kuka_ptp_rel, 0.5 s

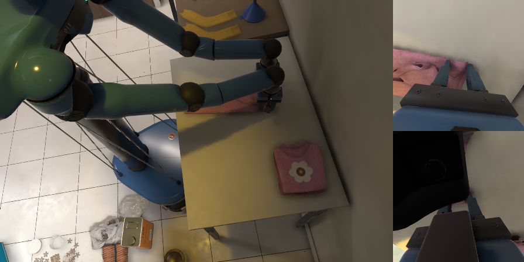R joints -23 50 32 2 -84 -67, 630 28 16, -5 2 -100, 100 -1 -5, 39. L joints -7 37 57 1 -96 -83, 632 144 15, -5 -2 -100, 100 -1 -5, 40. Torso joints 659. Base. Camera 512 -594 1108, -15 42 -89, 99 4 -14

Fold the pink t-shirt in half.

R: PTP_REL {A1 -0.14, A2 -2.60, A3 5.08, A4 0.17, A5 -2.65, A6 0.23}
R: GRIP(18.1)
L: PTP_REL {A1 0.00, A2 -1.35, A3 2.36, A4 -0.01, A5 -1.30, A6 0.03}
L: GRIP(17.6)
